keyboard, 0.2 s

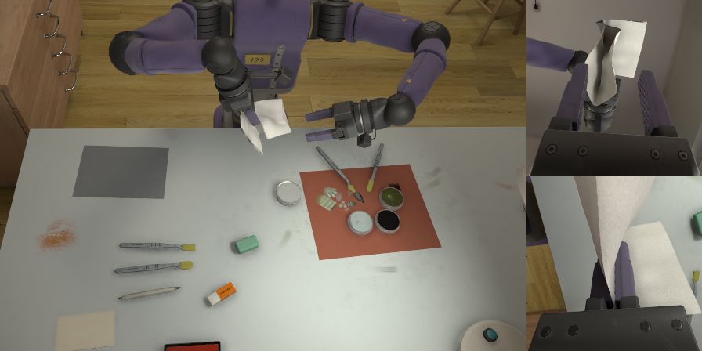R 49 736 629, 42 91 -2, 8 -6 -99, 2. L 170 737 615, -91 42 3, -4 0 -100, 44. Camera 958, 8 83 55, 100 -9 0

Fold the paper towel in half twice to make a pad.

R> x2 L> a3 r7 w2 j2 z4
